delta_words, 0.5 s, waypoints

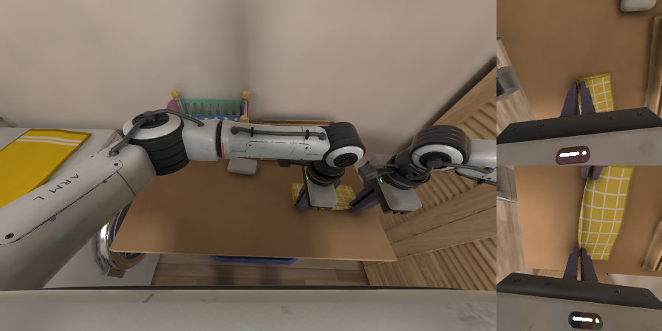R 320 460 206, 1 100 4, 7 -4 100, 7. L 158 460 215, 0 100 5, 6 -5 100, 8. Base. Head 0 52. Camera 466, 0 79 62, 100 0 0

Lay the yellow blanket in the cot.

R down 2 away 4 tipaway 0 close 1 L down 4 away 6 tipaway 0 close 1 B499500500
